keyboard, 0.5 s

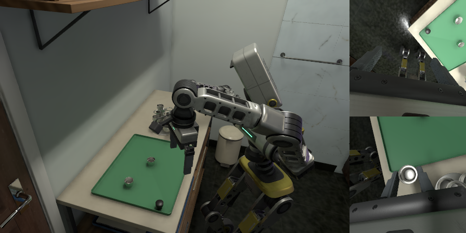R 77 712 1130, -16 85 -49, -95 0 32, 40. L 38 467 540, 0 100 0, -33 0 95, 110. Base. Camera 869, 2 52 86, 100 -5 0

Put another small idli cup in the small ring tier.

R> a35 r38 w73 e19 x9
